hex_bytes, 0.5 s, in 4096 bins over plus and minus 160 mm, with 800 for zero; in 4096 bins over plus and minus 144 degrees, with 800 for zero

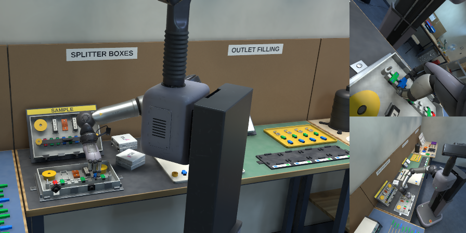R -236 814 1502, 2 100 0, 37 0 -93, 16, tips 13 20 104, 13 60 105, 5 38 53, -8 36 47. Base. Camera 857, 2 36 93, 100 -6 0

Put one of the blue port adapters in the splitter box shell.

7ED7FA812800800800FDA800800800800800800800800800800800800800800800
